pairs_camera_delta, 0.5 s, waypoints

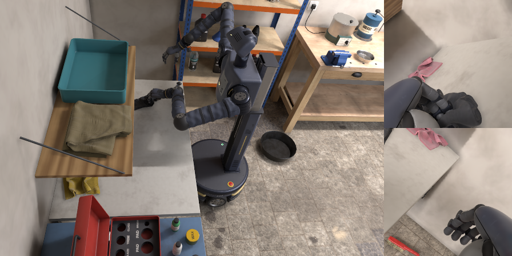R -156 -474 2197, -22 67 71, -96 0 -30, 55, tips 15 12 124, 21 82 125, 4 82 125, -13 82 122, -27 84 109. L -258 -185 2012, -45 52 73, 84 53 13, 3, tips 16 -40 123, 21 -59 125, 4 -58 124, -13 -56 122, -28 -58 109. Base. Camera 2204, 13 -67 -73

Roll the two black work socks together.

R: position x=+0 y=+0 z=+0 thumb thumb_x=+0 thumb_y=+0 thumb_z=+0 index index_x=+0 index_y=+0 index_z=+0 middle middle_x=+0 middle_y=+1 middle_z=+0 ring ring_x=+0 ring_y=+0 ring_z=+0 little little_x=+0 little_y=-1 little_z=+0 | L: position x=+0 y=-5 z=-4 rotation rx=-0.1 ry=+0.2 rz=-1.2 grip=-3 thumb thumb_x=+2 thumb_y=-17 thumb_z=-7 index index_x=-1 index_y=+12 index_z=-4 middle middle_x=+1 middle_y=+5 middle_z=-2 ring ring_x=+0 ring_y=+2 ring_z=+0 little little_x=+0 little_y=+2 little_z=+0 | base forward=+0 left=+0 turn_left=+0.0
